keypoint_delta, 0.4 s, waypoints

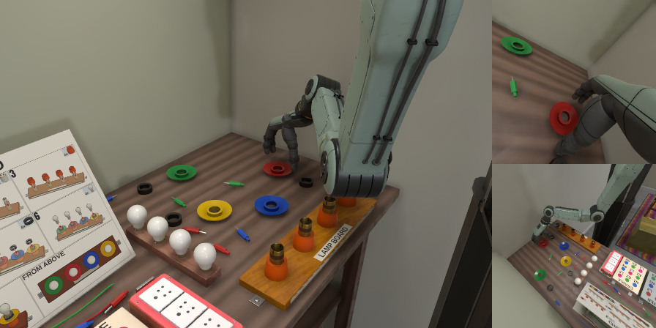R 109 540 1031, -1 100 0, -51 -1 86, 101, tips 19 -5 149, 31 116 150, 8 116 150, -13 48 79. Base. Camera 1447, 0 48 88, 100 -1 0

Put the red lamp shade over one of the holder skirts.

R492522507498502501502500504t500500500i500500500m500500500r500500500 B500500500
